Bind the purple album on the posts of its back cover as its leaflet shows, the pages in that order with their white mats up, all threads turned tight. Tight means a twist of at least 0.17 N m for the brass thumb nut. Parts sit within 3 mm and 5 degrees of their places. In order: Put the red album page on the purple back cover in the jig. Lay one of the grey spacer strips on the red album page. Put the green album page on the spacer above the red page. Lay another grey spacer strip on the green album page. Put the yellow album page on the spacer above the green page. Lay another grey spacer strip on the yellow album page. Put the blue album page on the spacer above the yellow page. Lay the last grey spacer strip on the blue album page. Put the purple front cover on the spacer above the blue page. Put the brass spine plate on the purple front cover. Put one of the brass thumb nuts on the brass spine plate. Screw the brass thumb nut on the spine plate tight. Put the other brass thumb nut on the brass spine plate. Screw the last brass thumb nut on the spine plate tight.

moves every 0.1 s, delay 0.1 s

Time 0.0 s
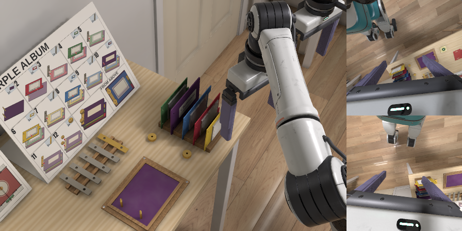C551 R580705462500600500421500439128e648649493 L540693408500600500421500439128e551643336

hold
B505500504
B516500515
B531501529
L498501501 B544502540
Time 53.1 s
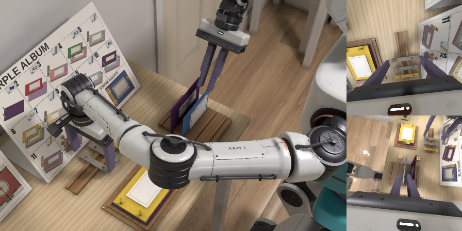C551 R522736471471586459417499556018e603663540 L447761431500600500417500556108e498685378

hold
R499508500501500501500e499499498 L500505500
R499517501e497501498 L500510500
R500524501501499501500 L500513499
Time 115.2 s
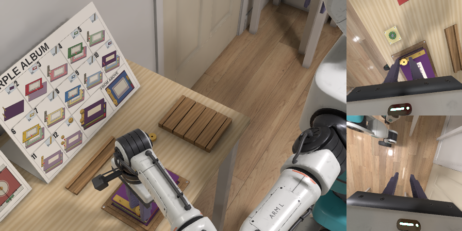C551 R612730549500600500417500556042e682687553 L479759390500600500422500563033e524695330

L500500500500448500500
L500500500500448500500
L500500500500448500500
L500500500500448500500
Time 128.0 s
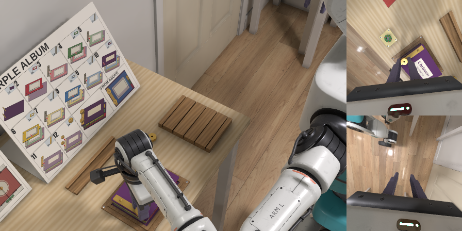C551 R612730549500600500417500556042e682686553 L480759390500600500463500593025e524695330

L500500501500525500500
L500500501500518500500
L499500501500517500500
L499500501501517500500
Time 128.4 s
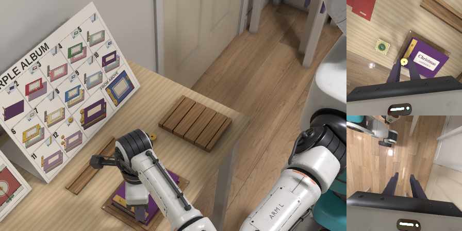C551 R612730549500600500417500556042e682687553 L480759390500600499503501600024e523696330

L500500501501520500500
L500500501500532500500
L500500500500491500500
hold
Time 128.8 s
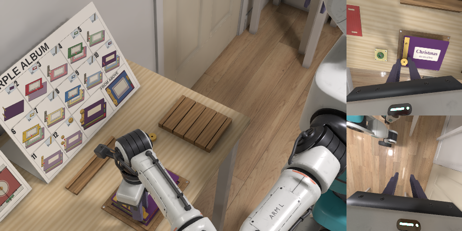C551 R612730549500600500417500556042e682687553 L480759390500600499530501595025e524696330

L500500500500490500500
hold
hold
L500500500500511500500
L500500500500520500500
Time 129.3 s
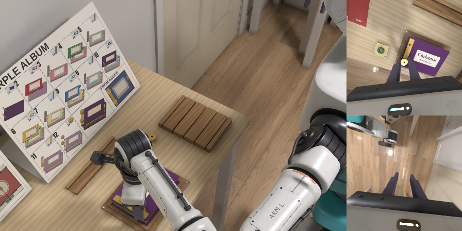C551 R612730549500600500417500556042e682687553 L479759390500600500510500600024e524695330

L500500500500515500500
hold
hold
L500500500500500500518
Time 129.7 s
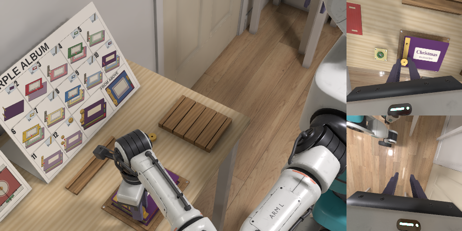C551 R612730549500600500417500556042e682687553 L479759390500600500528500596024e524695330

hold
hold
hold
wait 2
L500499500
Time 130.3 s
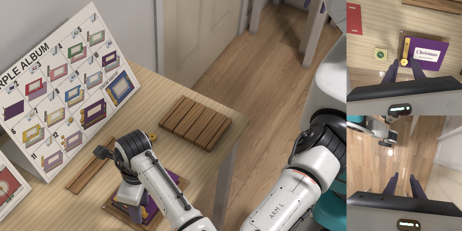C551 R612730549500600500417500556042e682687553 L479759390500600500528500596042e524695330

L500494501
L501489505500499500500
L501489517500489500500
L502492530500476500500
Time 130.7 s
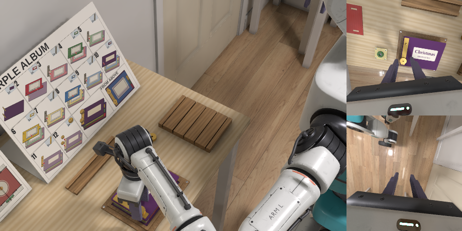C551 R612730549500600500417500556042e682686553 L480755394500600500522500598042e521700332

L502497538499462500500e475537532
L503499542499451500500e475521534
L503499544500446500500e477504531
L503500543500445500500e479497530
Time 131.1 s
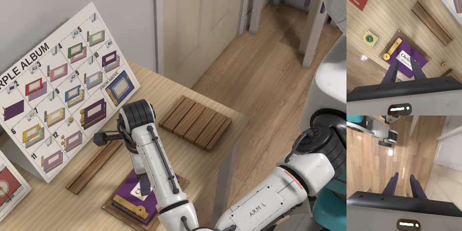C551 R612730549500600500417500556042e682686553 L481754409500600499465501594042e513710343

L503500543500444500500e480494531
L503499543500444500500e482492531
L503499543501445501500e484494533
L503500543501445501500e486494534
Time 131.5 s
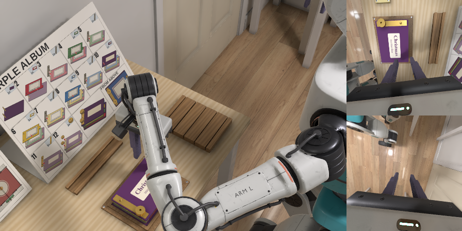C551 R612730549500600500417500556042e682687553 L483754428500600499407501536042e504708358

L503500543500445500500e487492536
L503501541501445500500e490494534
L503508534501445501500e494502528
L502514525500447501500e497506521
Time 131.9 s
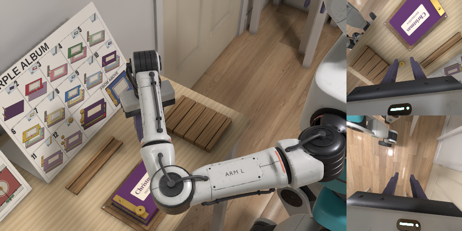C551 R612730549500600500417500556042e682686553 L485755448500600499416499446042e499705376

L501516516501457500500
L500513510501469500500
L500507504501483500500
L500502501
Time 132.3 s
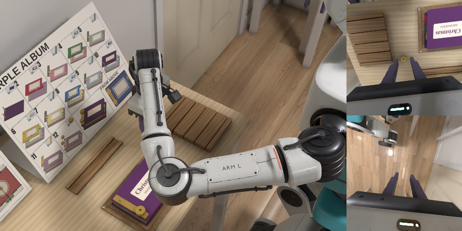C551 R612730549500600500417500556042e682686553 L485761453500600499450499413042e498708381

hold
hold
L500504500
L500508500
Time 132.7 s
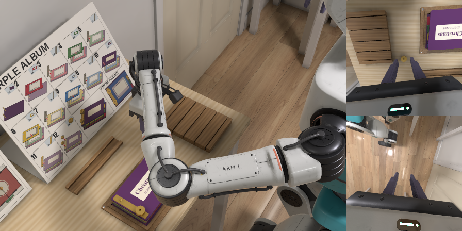C551 R612730549500600500417500556042e682686553 L485761453500600500452500412042e499709380

L501513500
L501515500
L501514500
L500510500
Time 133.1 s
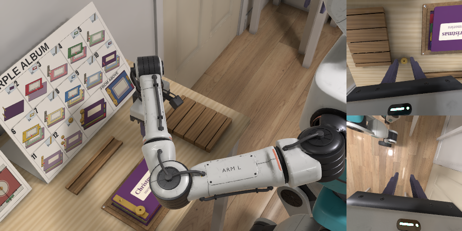C551 R612730549500600500417500556042e682686553 L486767453500600500452500413042e499711380

L500505500
hold
hold
L500500500500500500471
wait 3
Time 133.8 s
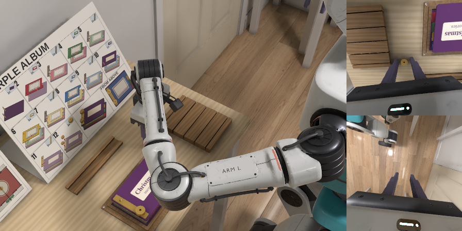C551 R612730549500600500417500556042e682686553 L485768453500600500451500413042e499712380

hold
hold
L500498500
L500491499
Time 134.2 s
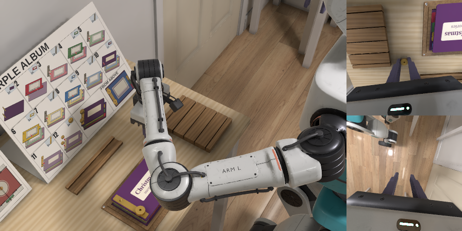C551 R612730549500600500417500556042e682686553 L485768453500600500451500413024e499712380

L499482496500498500500
L497474491500489500500
L496470485500477500500
L493477473499464499500
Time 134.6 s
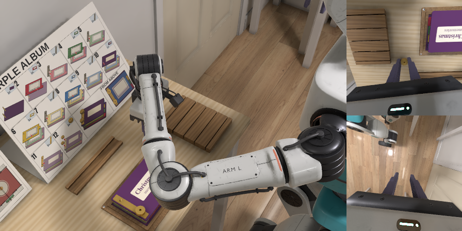C551 R612730549500600500417500556042e682686553 L485760450500600500462500407024e499708377

L489488462499454499500e506493468
L487495455500449500500e509494463
L486497453500448500500e512494461
L486498452500449500500
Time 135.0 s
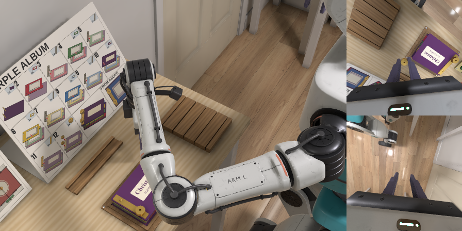C551 R612730549500600500417500556042e682687553 L479754433500600500531500405024e502705362

L486498453500449500500
L487498453499449500500
L487498453499449500500
L487498456499448500500
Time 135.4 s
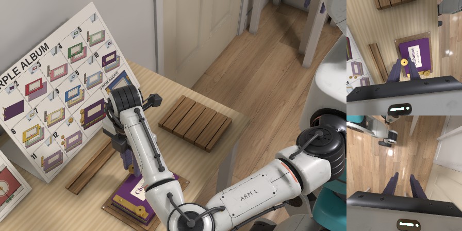C551 R612730549500600500417500556042e682687553 L474754415500600500584500446024e508703350

L488499462500450500500
L492500472500460501500
L495501482499471501500
L497501491499485500500
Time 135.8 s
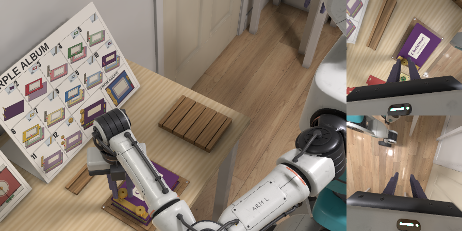C551 R612730549500600500417500556042e682687553 L469753398500600500599500515024e514700340

hold
L500500500500500500500
hold
L500500501500499500500
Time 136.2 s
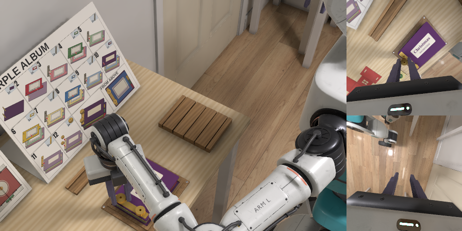C551 R612730549500600500417500556042e682687553 L468754396500600499596500529024e514700339

L499502503500497500500
L498505506500495500500
L498506506500495500500
L499507505500496500500
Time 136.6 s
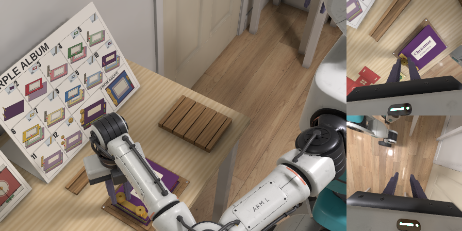C551 R612730549500600500417500556042e682687553 L467755398500600499594500535024e513701341

L500507503501497500500
L500506501
L500504500
L500504500
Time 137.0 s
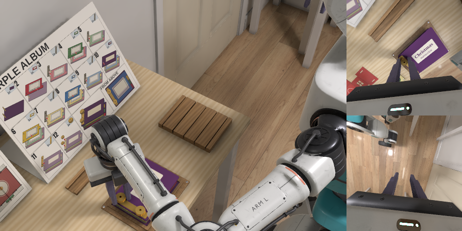C551 R612730549500600500417500556042e682687553 L467758399500600500593500537024e513702341

hold
hold
L500501500500512500500
L500502500500525500500
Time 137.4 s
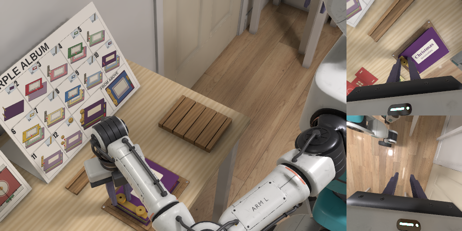C551 R612730549500600500417500556042e682687553 L467758399500600500595500530024e514702341

L500502500500538500500e500496499
L500502500500547500500
L499502500500551500500
L499502500500553500500
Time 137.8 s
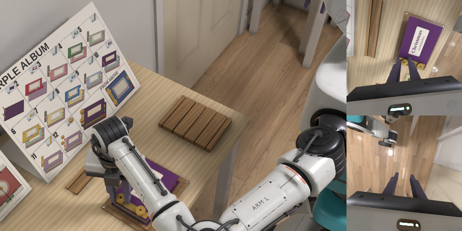C551 R612730549500600500417500556042e682687553 L467758399500600500597500475024e514701341

L499502500500553500500
L499502500500552500500
L499502500500552500500
L499502501500553500500
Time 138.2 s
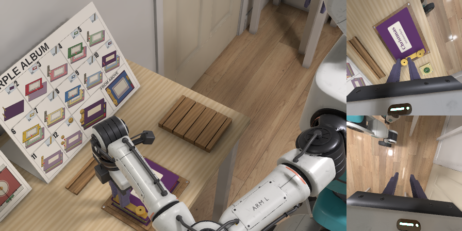C551 R612730549500600500417500556042e682687553 L467758399500600500541500409024e514701341

L499502501500553500500
L499502501500553500500
L499502501500552500500
L499502501500552500500
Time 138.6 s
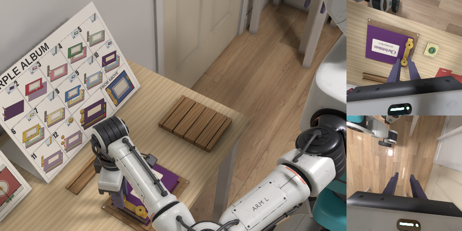C551 R612730549500600500417500556042e682687553 L467758398500600500473500404024e514701341

L499502501500553500500
L499502501500553500500e500496499
L499502502500553500500
L499502502500553500500
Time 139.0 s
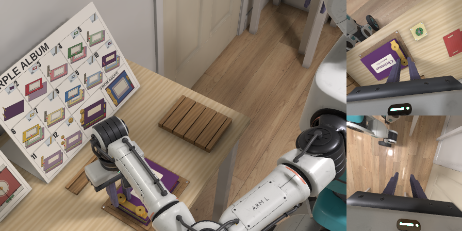C551 R612730549500600500417500556042e682687553 L467758398500600499412500452024e514701341

L500502502500552500500
L500502502501552500500
L500502502501553500500
L500502502500553500500
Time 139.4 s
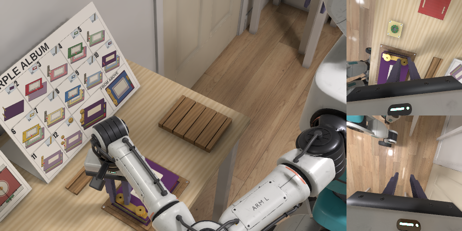C551 R612730549500600500417500556042e682687553 L467758398500600499407500538024e514701341

L500502502500553499500
L500502502500553499500
L500502502501553499500
L501502501501553500500
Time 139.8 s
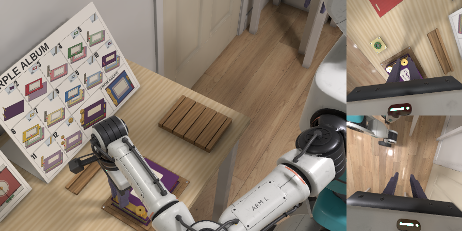C551 R612730549500600500417500556042e682687553 L467758398500600499453501588024e513701341

L501502501500553500500
L501502501500552499500
L501502501500552499500e500496499
L501502501500549500500
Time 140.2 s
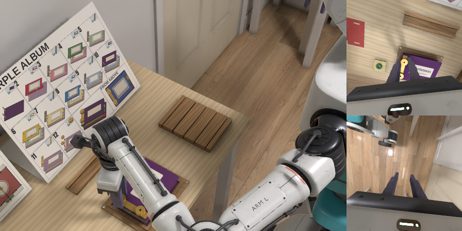C551 R612730549500600500417500556042e682687553 L467759399500600499530501595024e513701341

L501502501500531500500
L501502501500511499500
hold
hold
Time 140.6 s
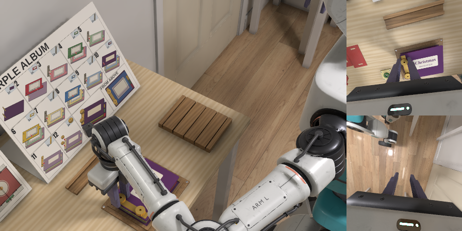C551 R612730549500600500417500556042e682687553 L467759399500600499563501578024e514700341

L500500500500500500500
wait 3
L500501500500498500510
L500502500500495500509
L501502500500488500500
L501502500500479500500
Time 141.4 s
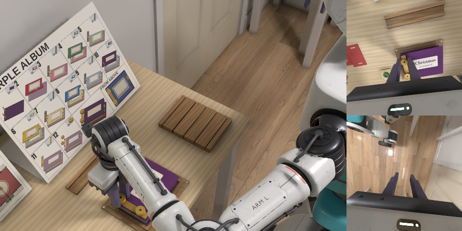C551 R612730549500600500417500556042e682687553 L467759399500600499560501580024e514700341

L500500500500465500500
L499499500500454500500
L500500501500449500500
L500500500500448500500
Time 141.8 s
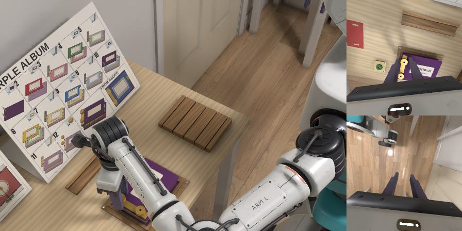C551 R612730549500600500417500556042e682687553 L467759399500600499514501599033e513701341

L500500500500448500500
L500500500500448501500
L500500500500448501500
L500499500500448500500
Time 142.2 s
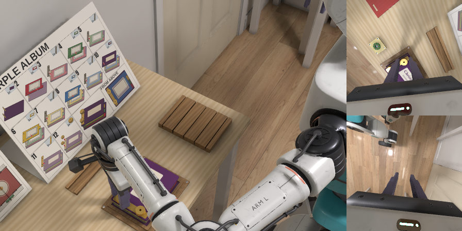C551 R612730549500600500417500556042e682687553 L467759399500600500440500580033e514701341

L500499500500449500500e499496500
L500500500500449500500
L500500500500448500500
L500500500500448500500
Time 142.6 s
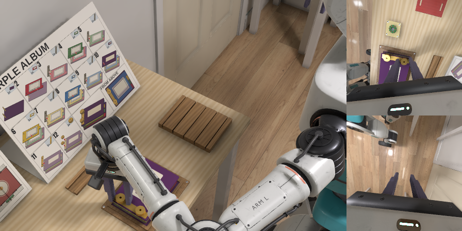C551 R612730549500600500417500556042e682687553 L467759399500600500400500504033e514700341

L500500500500448500500
L500500500500448500500
L500500500500448500500
L500500500500448500500
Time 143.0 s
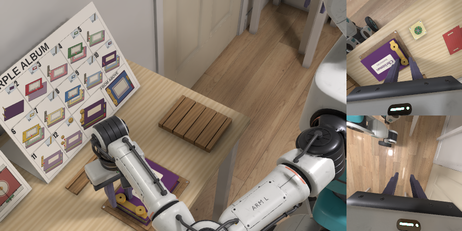C551 R612730549500600500417500556042e682687553 L467759399500600499427499431033e513701341

L500500500500448500500
L500499500500448500500
L500499500500449500500
L500500500500449500500
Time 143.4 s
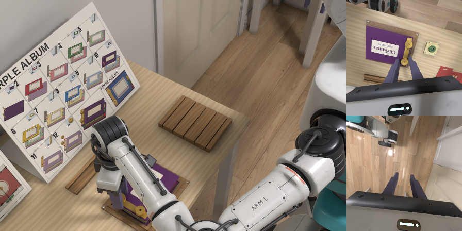C551 R612730549500600500417500556042e682687553 L467758399500600499488499401033e513701341

L500500500500448500500
L500500500500448501500e501496498
L500500500500448501500
L500499500501448500500
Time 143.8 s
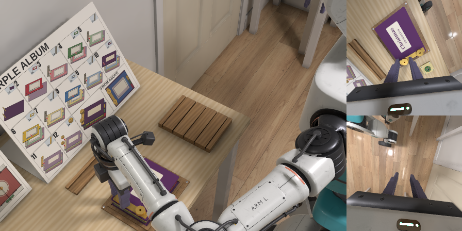C551 R612730549500600500417500556042e682687553 L467758399500600499570500428033e513700341

L500500500501448500500
L500500500500448500500
L500500500500448500500
L500500500500452500500
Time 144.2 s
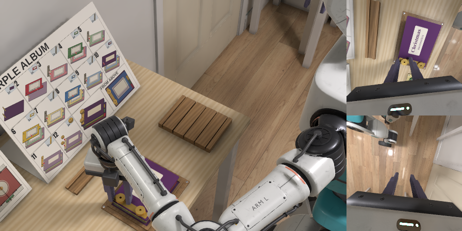C551 R612730549500600500417500556042e682687553 L467758399500600500600500499033e513701341

L500500500500470500500
hold
hold
hold
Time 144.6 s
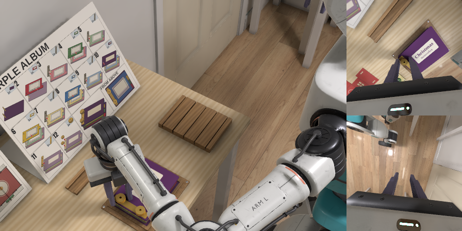C551 R612730549500600500417500556042e682687553 L467758399500600500594500535033e513701341

L500500500500512500481
L500500500500525500500
L500500500500538500500
L500500500500547500500
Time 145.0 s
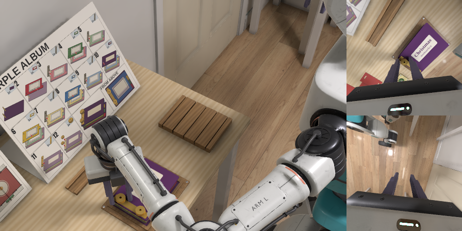C551 R612730549500600500417500556042e682687553 L467758399500600500598500517033e513701341

L500500500500551500500
L500500500500552500500
L500500500500552500500e500496499
L500500500500552500500
